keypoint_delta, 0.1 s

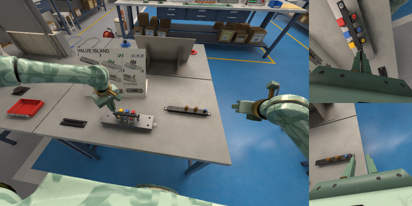R 383 424 313, 10 77 64, 99 0 -14, 30. L -217 488 352, 0 100 0, -69 0 -73, 4. Base. Camera 601, 0 78 62, 100 0 0

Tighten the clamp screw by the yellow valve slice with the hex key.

R500500500496500501505500500 L502501503498501510502501488 B500500500
